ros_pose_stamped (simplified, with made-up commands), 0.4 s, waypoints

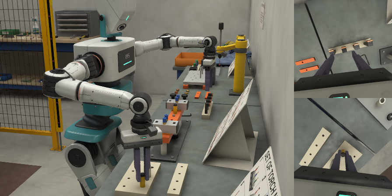R 407 -532 61, 0 0 -100, -82 -57 0, 17. L 470 428 137, 0 0 -100, -3 -100 0, 75. Base. Camera 774 -1536 649, -31 91 -28, 95 32 -1
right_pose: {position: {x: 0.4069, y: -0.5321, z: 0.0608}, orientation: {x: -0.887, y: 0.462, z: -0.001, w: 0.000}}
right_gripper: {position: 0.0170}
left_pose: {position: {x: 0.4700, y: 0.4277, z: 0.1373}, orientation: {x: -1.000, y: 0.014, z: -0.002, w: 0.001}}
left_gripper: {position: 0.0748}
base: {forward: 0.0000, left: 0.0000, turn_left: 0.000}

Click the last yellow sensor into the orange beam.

right_pose: {position: {x: 0.4065, y: -0.5177, z: 0.1264}, orientation: {x: -0.887, y: 0.462, z: -0.001, w: 0.000}}
right_gripper: {position: 0.0000}
base: {forward: 0.0000, left: 0.0001, turn_left: 0.000}
